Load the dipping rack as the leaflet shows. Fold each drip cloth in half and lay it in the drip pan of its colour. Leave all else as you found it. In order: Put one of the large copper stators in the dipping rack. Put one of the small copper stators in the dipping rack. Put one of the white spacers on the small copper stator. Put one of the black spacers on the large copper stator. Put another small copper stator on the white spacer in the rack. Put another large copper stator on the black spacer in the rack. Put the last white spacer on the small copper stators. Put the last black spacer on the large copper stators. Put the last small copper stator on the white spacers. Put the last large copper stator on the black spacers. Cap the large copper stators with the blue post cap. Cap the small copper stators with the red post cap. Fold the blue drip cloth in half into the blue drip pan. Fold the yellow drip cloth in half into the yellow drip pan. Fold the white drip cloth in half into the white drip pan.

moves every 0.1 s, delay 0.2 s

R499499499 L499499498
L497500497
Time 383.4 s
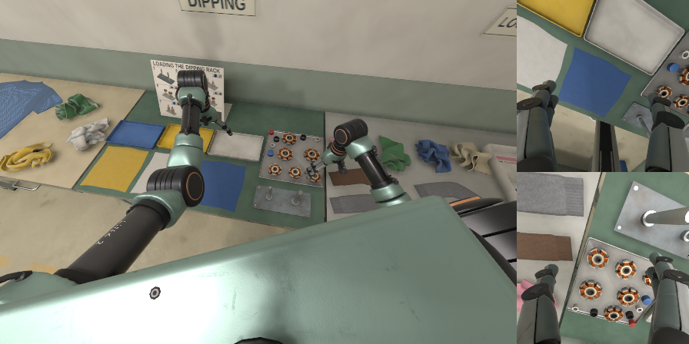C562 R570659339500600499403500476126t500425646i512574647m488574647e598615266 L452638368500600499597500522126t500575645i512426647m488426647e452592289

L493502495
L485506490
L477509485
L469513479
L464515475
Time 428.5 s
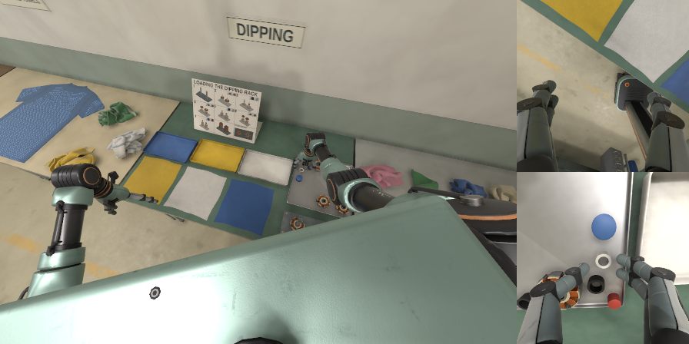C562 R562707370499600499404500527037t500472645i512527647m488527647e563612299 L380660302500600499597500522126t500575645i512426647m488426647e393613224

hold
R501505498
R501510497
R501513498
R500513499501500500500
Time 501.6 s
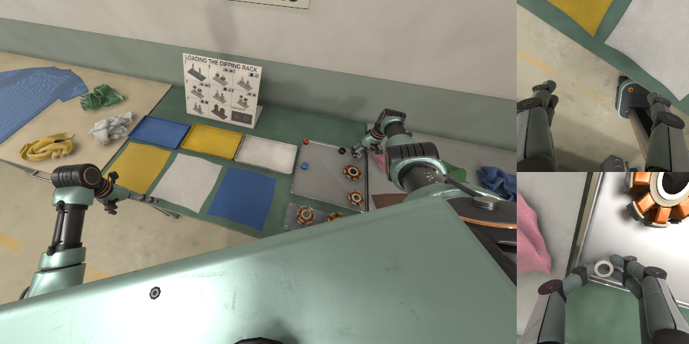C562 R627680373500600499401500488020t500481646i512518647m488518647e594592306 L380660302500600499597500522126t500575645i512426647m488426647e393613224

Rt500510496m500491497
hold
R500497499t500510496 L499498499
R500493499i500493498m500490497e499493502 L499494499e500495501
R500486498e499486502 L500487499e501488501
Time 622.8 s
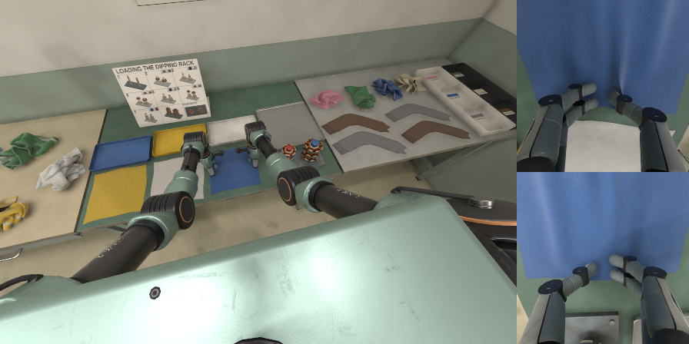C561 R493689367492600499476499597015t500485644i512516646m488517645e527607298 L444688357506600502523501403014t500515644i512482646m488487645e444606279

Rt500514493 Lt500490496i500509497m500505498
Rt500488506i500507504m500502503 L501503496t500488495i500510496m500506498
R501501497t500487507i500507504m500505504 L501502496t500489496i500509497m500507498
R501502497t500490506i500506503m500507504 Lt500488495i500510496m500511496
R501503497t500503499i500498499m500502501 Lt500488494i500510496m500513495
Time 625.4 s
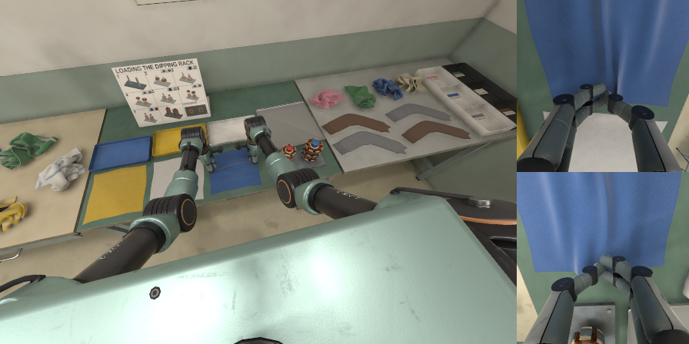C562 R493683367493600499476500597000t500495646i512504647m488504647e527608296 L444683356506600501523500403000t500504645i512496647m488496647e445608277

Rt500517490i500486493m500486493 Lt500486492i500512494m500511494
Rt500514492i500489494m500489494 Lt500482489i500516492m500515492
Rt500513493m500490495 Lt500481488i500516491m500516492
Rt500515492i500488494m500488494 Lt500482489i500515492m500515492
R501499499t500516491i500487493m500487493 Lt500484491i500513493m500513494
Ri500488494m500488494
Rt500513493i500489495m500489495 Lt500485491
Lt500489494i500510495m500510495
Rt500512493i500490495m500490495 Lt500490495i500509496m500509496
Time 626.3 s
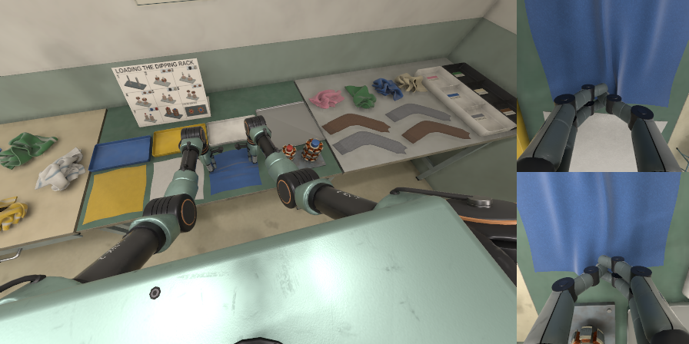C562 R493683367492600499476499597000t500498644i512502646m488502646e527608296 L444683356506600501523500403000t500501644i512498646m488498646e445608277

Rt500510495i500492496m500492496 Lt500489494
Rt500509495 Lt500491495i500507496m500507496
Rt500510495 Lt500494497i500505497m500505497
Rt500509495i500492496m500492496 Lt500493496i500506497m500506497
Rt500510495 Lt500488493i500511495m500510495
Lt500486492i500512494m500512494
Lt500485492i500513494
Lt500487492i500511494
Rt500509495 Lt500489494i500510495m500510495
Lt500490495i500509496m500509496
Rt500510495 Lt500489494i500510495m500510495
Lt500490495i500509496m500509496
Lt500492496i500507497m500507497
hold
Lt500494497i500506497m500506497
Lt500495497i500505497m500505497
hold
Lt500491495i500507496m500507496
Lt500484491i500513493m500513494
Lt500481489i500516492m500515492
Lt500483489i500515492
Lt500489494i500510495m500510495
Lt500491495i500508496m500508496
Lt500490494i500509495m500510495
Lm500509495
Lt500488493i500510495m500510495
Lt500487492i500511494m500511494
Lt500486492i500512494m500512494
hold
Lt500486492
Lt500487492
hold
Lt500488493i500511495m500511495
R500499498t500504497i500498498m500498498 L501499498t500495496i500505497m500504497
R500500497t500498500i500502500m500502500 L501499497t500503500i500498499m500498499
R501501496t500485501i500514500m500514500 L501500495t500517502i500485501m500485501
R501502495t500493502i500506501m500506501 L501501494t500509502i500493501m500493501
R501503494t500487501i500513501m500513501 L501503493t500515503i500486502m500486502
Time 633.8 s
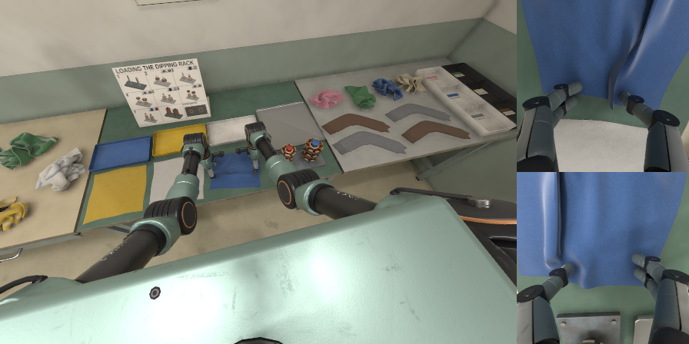C562 R493688366492600499476499597084t500450645i512548647m488553646e527608296 L444688355506600503523502403051t500529644i512465647m488458646e445609276

Rt500519499i500488499m500481500 Lt500512501i500493500m500500501
R501503497t500515499i500492499 Lt500521502i500484501m500489501
Rt500510499i500494500m500484500 Lt500519501i500484500m500488500
Rt500505499i500495499m500485499 Lt500513500i500489500m500487500
R501504496t500502500i500496500 Lt500509500i500492500m500486501
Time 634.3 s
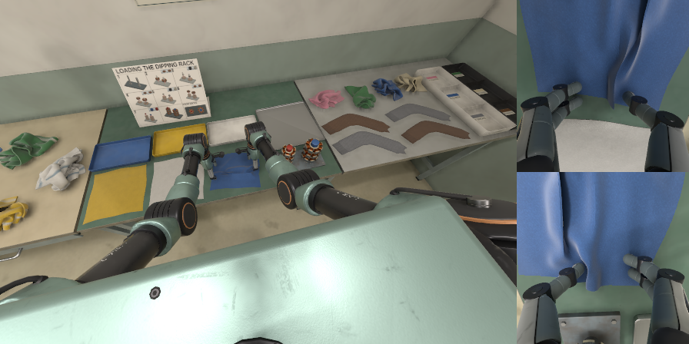C561 R493688366492600500476498597055t500467645i512536646m488543646e527608296 L444688354506600502523501403066t500543645i512458647m488461646e445609276

Rm500489500 Lt500507500i500493500m500485501
Rt500487502i500510501m500503501 Lt500506500m500485501
R500499500500500500500t500482501i500516501m500510501 L500499500500500500500m500485500
R500500500m500511500 Lt500502500i500501500m500484500
Rt500488500m500511500 L500500500t500498500i500503500m500493499
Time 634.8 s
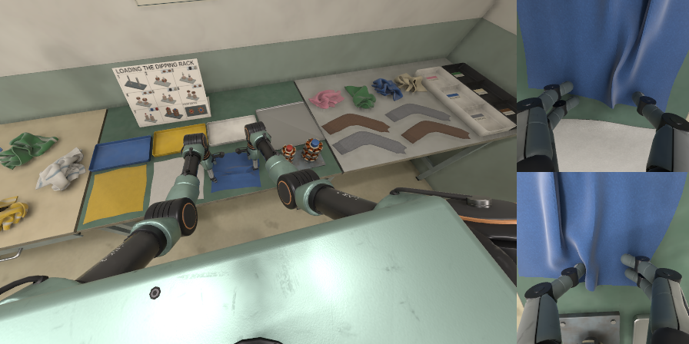C561 R493688366492600500476498597063t500460646i512540647m488541647e527609296 L444688354506600503523501403086t500552645i512449647m488451647e445609276

Rm500509500 Lt500497500m500504500
Rt500494500m500509500 Lt500495500m500508500
Lt500497500m500502500
Lt500490500i500507500m500506501
Rt500498499 Lt500481499i500515500m500512501
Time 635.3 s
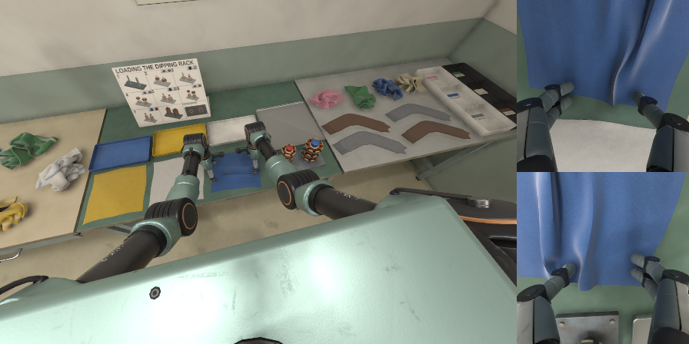C562 R493688366492600500476498597083t500449646i512548647m488551647e527608295 L444688354506600502523501403083t500550645i512451647m488449646e445609276

Rm500502499 Lt500476498i500519499m500517500
Rm500501500 Lt500483498i500514499
Rt500501500 Lt500514501i500489500m500497500
Rt500502500m500499500 Lm500491500
Lm500489500
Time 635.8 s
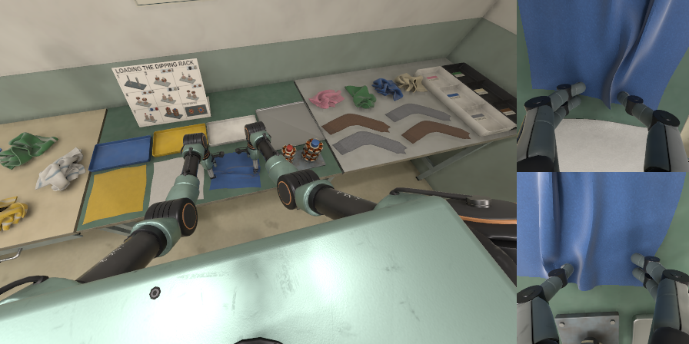C562 R493688366492600500476498597084t500448645i512548647m488551646e527609295 L444688354506600503523501403050t500530644i512467646m488460647e445609275

Rm500498500 Lt500510500m500489500
Rt500502500m500497500 Lt500506500
Rt500502501 Lm500493499
Rm500496501 Lt500503499
Rt500502501m500495501 Lt500505499i500497500m500493499
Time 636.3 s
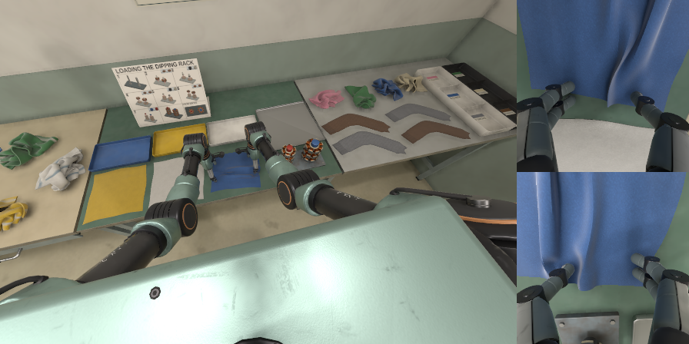C562 R493688366492600500476498597082t500450645i512548647m488551646e527608295 L444688354506600502523501403082t500550646i512452647m488451647e446609275

Lt500506499m500498500
Rm500495500 Lt500505500m500502501
Rm500495500 Li500497500
R501500498499500500500t500502500m500495500 L500500499t500499501i500497500m500504501
Lt500497500i500498500
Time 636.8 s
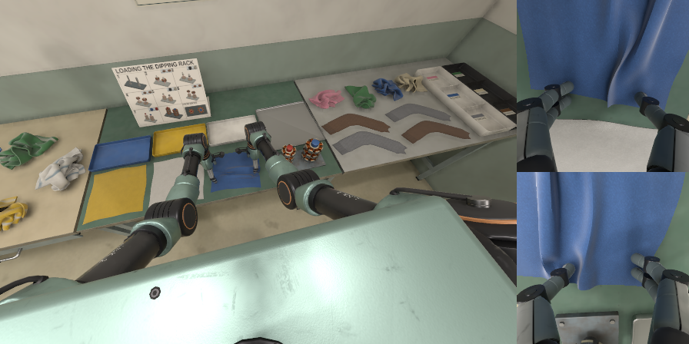C562 R493688366492600500476498597081t500450646i512548647m488549647e527608295 L444688354506600502523501403091t500556645i512450647m488446646e445609275

R500500499t500501500i500501500m500497500 Lt500498500i500498500m500502500
R500500500t500499500
R499500501t500497500i500502500m500499501 Lt500501500i500497500m500500501
R499500502t500497500m500500501
R499500502t500496500i500503500m500503501 L499501498t500503501i500497500m500499501
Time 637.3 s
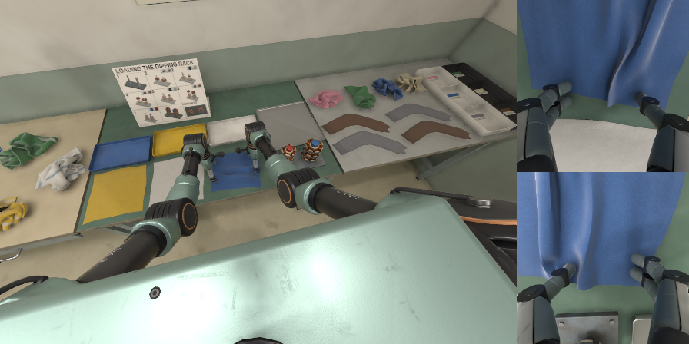C562 R493688367492600500476499597080t500450646i512549647m488547646e527607297 L444688354506600502523501403090t500554645i512447647m488446646e445609276

R498500502m500505501 Lt500504501i500497500m500498500
R498500503m500507500 Lt500504500i500497500m500497500
R498500503i500502500m500510500 L499500499t500506500i500497500m500495500
R498500503m500512500 Lm500495500
R498499503t500498500i500503500m500514500 L498501498t500507499i500497500m500493499
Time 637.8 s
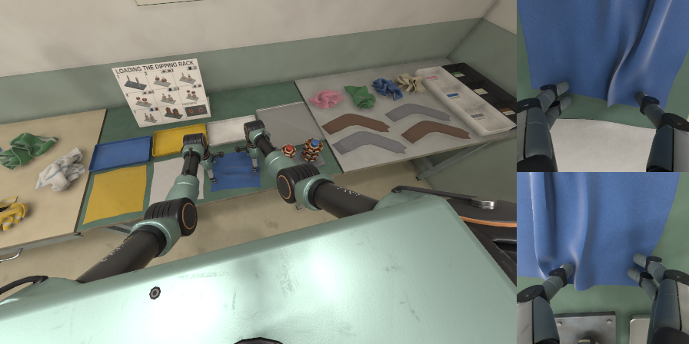C561 R492688368492600500476499597084t500447646i512551647m488545647e526605299 L444688354506600502523501403096t500557646i512443647m488445647e445609276

R498499503t500499500i500501500m500514499 Lt500506499m500493499
R498499504t500497500i500503500m500516499 Lt500507499i500496500m500492499
R499499504m500512498 L499500499t500505499
R499498502t500497499i500503499m500509498 Lt500506499i500496500m500496500
R499499501t500497500i500503500m500504499 L499500498t500506499i500496500m500499500
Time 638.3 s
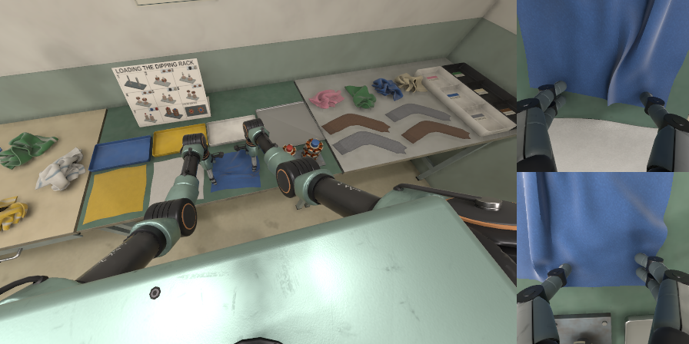C562 R491688370492600499476499597096t500444646i512554647m488560647e526602302 L443688354506600502523501403110t500564645i512440647m488435646e445609275

R498498502m500496501 Lt500507499i500494499
R499499502t500497500i500503500 Lt500506499i500493499
R499499502 L499500499t500505499i500492499m500499500
R499500502t500498500i500502500m500499501 Lt500503500i500493499m500498500
R499500501i500502500 L499500498i500497500m500496500
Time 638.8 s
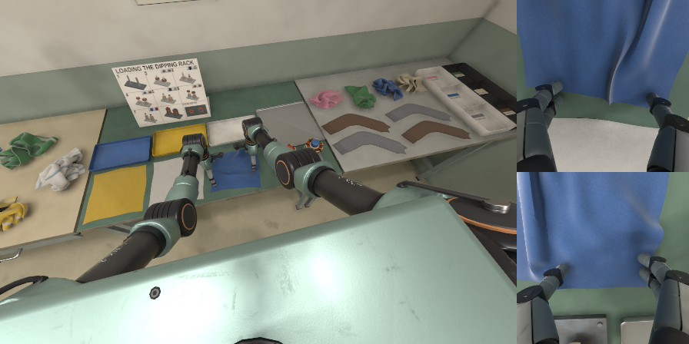C562 R490688372492600499476499597102t500440645i512558647m488560646e525597306 L443688354506600502523501403122t500573644i512433646m488434646e445610275

R500500500t500499500m500502500 Lt500499501i500500501
R500499499 Lt500498501
Rm500505499 L499500500t500497501
Rm500506499 Li500502500
Rm500506499 Lt500496502
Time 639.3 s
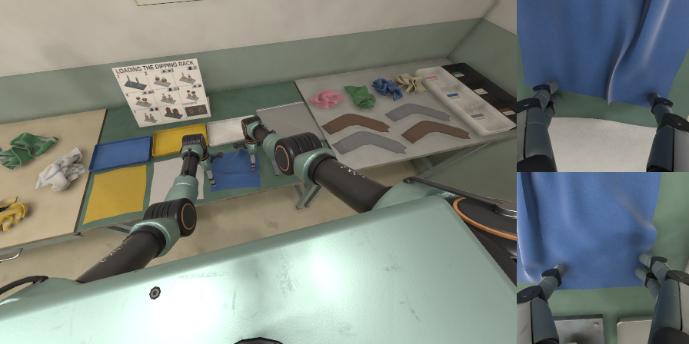C562 R489688374492600500476498597102t500439645i512560647m488557647e524590312 L443688354506600502523501403126t500574644i512430647m488431646e445610275

Rm500506499 Lt500495502
Rm500505499
L500499499t500494502i500502500
L500498499t500494502m500501500
Rm500501500 L500496499i500503501m500503501
L501494498t500494500i500506500m500506500
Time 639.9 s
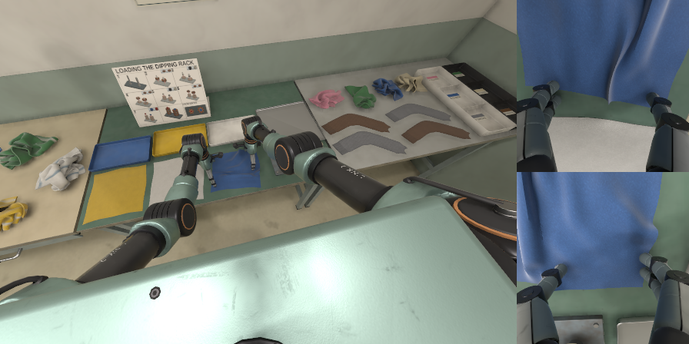C562 R489688373492600499476499597105t500439645i512560647m488563646e524590312 L443688353506600502523500403123t500571645i512432646m488431646e445610275

Rm500499500 L504494496t500495499i500507500m500507500
L506496494t500491499i500512500m500512500
L506498494t500491500i500512500m500512500
Rm500499500 L505499496t500492500i500505500m500511500
Rm500499501 L503500497t500493500i500505500m500505500
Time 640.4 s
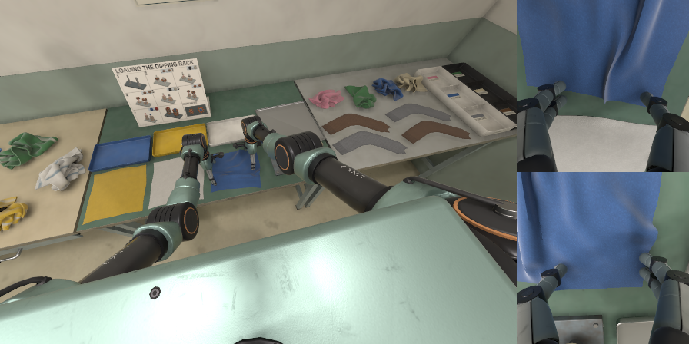C562 R489688373492600499476499597105t500439645i512560647m488562646e524590312 L444686352506600502523501403100t500560646i512444647m488443647e447612272

Rm500498501 Lt500494500i500503500m500503500
Lt500500501i500506500m500505500
Lt500505500i500501500m500501500
Rm500497501 Lt500496500i500508500m500508500
Lt500488499i500505500m500505500
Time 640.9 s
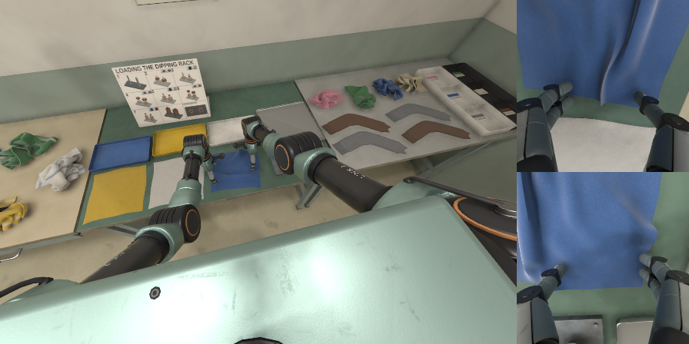C562 R489688373492600500476499597105t500439645i512560647m488562647e525590312 L445687351506600502523501403088t500556646i512450647m488451647e447612272

Lt500487499m500505500
Rm500497500 Lt500490500i500505500m500505500
Rt500501500 Lt500498500i500505500m500505500
Rm500497500 Lt500486499i500516499m500516499
Lt500502500i500502500m500502500
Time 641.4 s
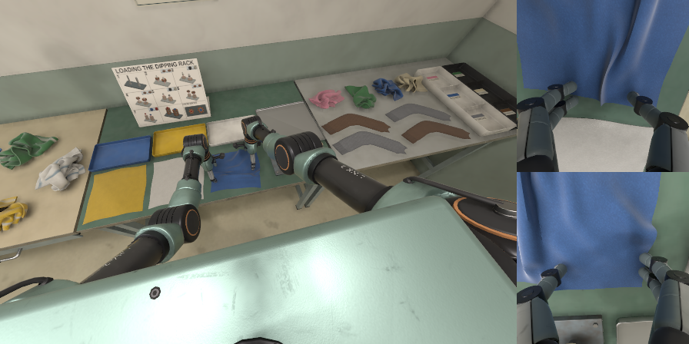C562 R489688373492600500476498597104t500439645i512560647m488561647e525590312 L445687351506600502523501403069t500543646i512457647m488458647e447612272

Lt500501500
Rt500501501m500496501 Lt500505500
Lt500501500
Lt500498500i500502500m500502500
Lt500490500i500505500m500505500
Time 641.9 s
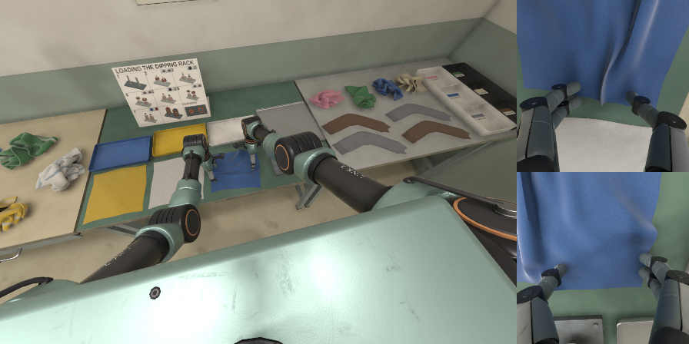C562 R489688373492600500476499597104t500439646i512560647m488560647e524590312 L445687351506600502523501403065t500542645i512460647m488460647e447612272

Lt500490500
Lt500495500i500505500m500505500
Lt500497500i500505500m500505500
Rt500501500 Lt500498500i500505500
Lt500495499i500503499
Rt500500499 Lt500499500i500501500m500501500
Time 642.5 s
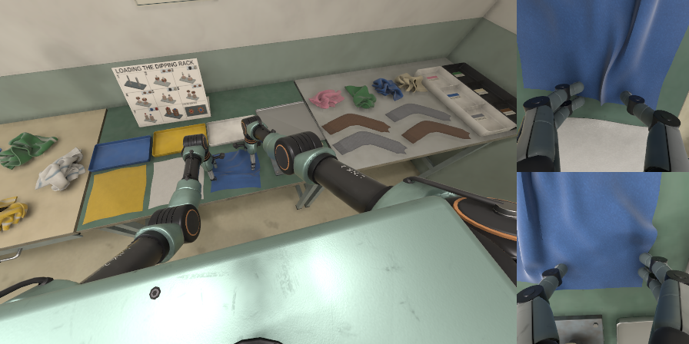C562 R489688373492600500476499597104t500439646i512560647m488560647e524590312 L445687351506600502523501403050t500533646i512466647m488467647e447612272

Lt500496499i500503499m500503499
Lt500500501i500500501m500501500
Lt500496500i500504500m500505500
Li500504500
Lt500499500i500502500m500502500
Lt500487497i500510498m500509498
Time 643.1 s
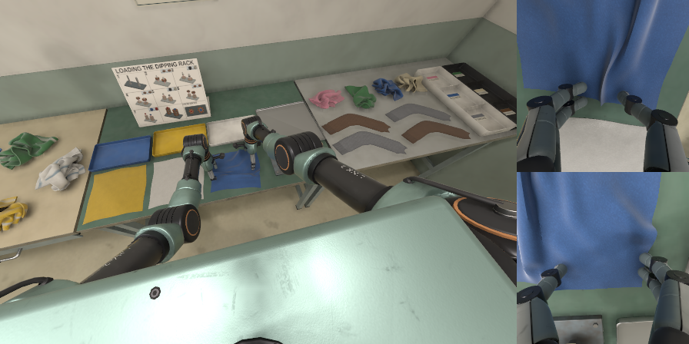C562 R489688373492600500476498597104t500439645i512560647m488560647e524590312 L445687351506600502523501403041t500529645i512470647m488471646e447612272

Lt500498500i500504500m500503500
Lt500497500i500504500m500504500
Lt500499500
Lt500501501i500499501m500499501
Rt500500501 Lt500497500i500502500m500502500
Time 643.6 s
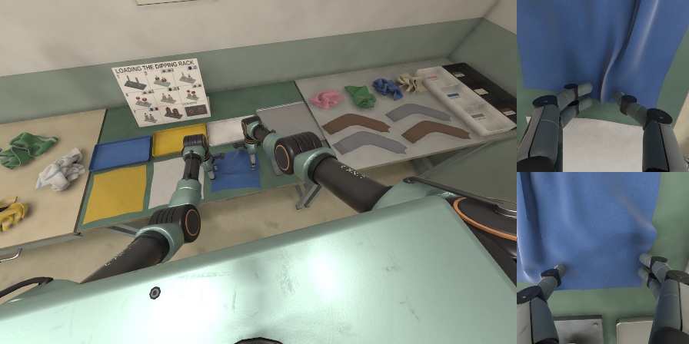C562 R489688373492600500476498597104t500439645i512560647m488560647e524590312 L445687351506600502523501403028t500522645i512477646m488477646e447612272

Lt500501501i500500501m500500501
Lt500498500i500502500m500502500
Lt500487496i500511497m500510497
Rm500497500 Lt500498500i500504500m500504500
Lt500492497i500507498m500508498
Lt500503502i500499501m500499501
hold
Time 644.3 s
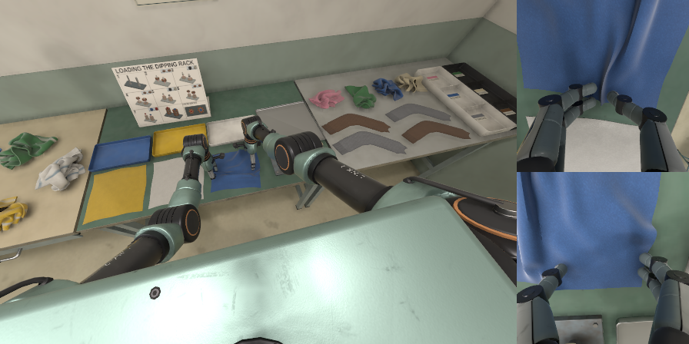C562 R489688373492600500476498597103t500439646i512560647m488559646e524590312 L445687351506600502523501403014t500515643i512484646m488484645e447612272

Lt500496499i500504499m500503499
Rm500498501 Lt500501501i500499501m500499501
Rt500500499 Lt500494498i500505499m500505499
Rm500499501 Lt500503501i500498501m500498501
Lt500495499i500504499m500504499
Lt500500502i500503501m500503501
Rm500499500 Lt500493497i500506498m500506498
Lt500502501i500499501m500499501
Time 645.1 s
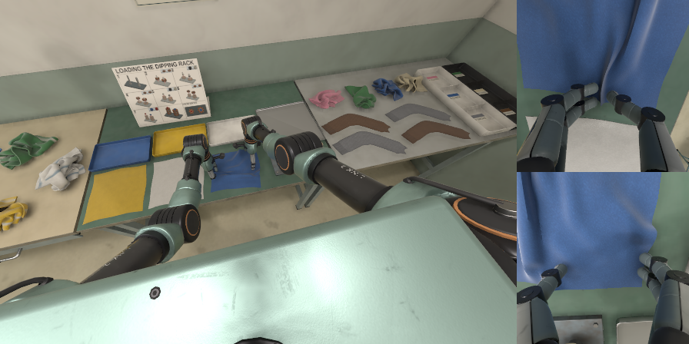C562 R489688373492600500476498597103t500439645i512560647m488559647e524590312 L445687351506600502523501403008t500512644i512487646m488487646e447612272

Lt500497499i500502499m500502499
Lt500490496i500508497m500508497
Lt500498502i500503501m500503501
Rm500500501 Lt500500502
Rm500501500 Lt500506503i500501502m500501502
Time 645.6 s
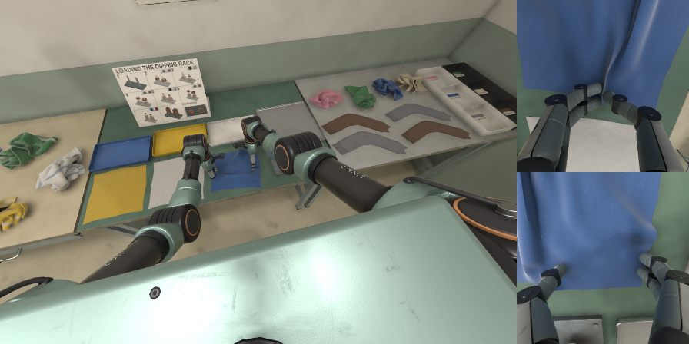C562 R489688373492600500476498597103t500439645i512560647m488559647e524590312 L445687351506600502523501403000t500506643i512492645m488492645e447612272

Li500504501m500504501
Li500505500m500505500
Li500506500m500506500
Li500506500m500506500
Rt500500501 Lt500489496i500507497m500507497
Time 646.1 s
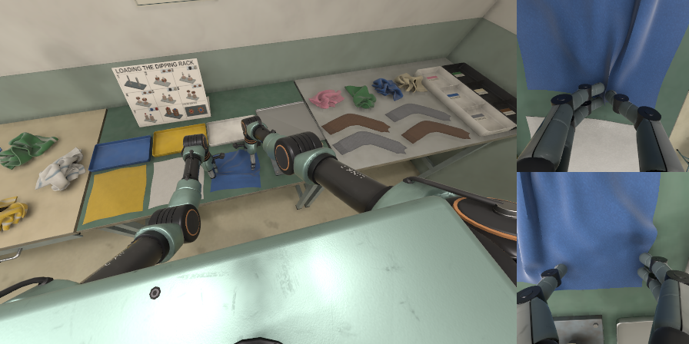C562 R489688373492600500476498597103t500439645i512560647m488559647e524590312 L445687351506600502523501403000t500512646i512495647m488495647e447612272

Lt500476488i500516491m500516491
Lt500466478i500525484m500524484
Rm500501500 Lt500467478i500525484m500525484
Lm500524485
Rt500499500 L500499499
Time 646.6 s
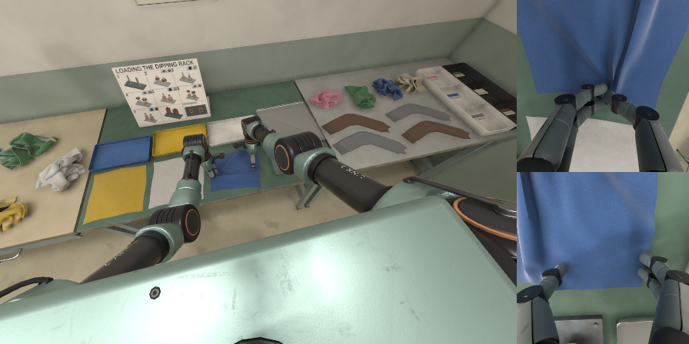C562 R489688373492600500476499597103t500439646i512560647m488560647e524590312 L445687351506600502523501403000t500508644i512498646m488499645e447612272

Rt500501500m500499500
R501497497t500500499m500500501e501509494
R501495497m500500501e502517489 L500498500
R501491497m500499500e502518487 L500496500
R501487497t500505500i500496500m500496500 L500494501
R501485496 L500493501
R502485495t500509501i500491500m500492500 L499493501
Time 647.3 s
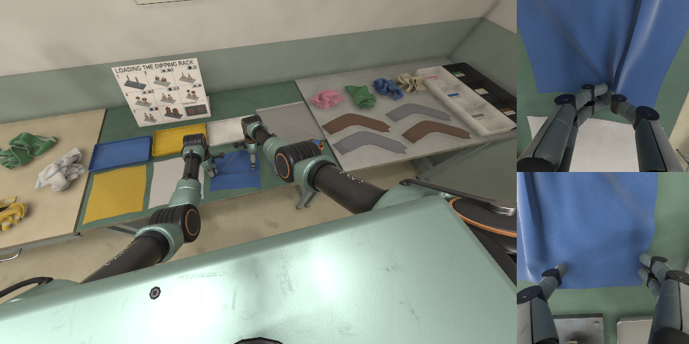C562 R489686373492600499476499597103t500440645i512560647m488559647e525597306 L445686352506600502523501403000t500508644i512498646m488499645e447612272

R503487492t500509501i500489500m500489500 L499493500
R505490488t500508500i500489500m500489500 L499493500
R505494487t500506500i500489500m500489500 L500493500
R505496489t500505500i500489500m500489500 L501494501
R503497492t500505500i500490500m500489500 L501496500
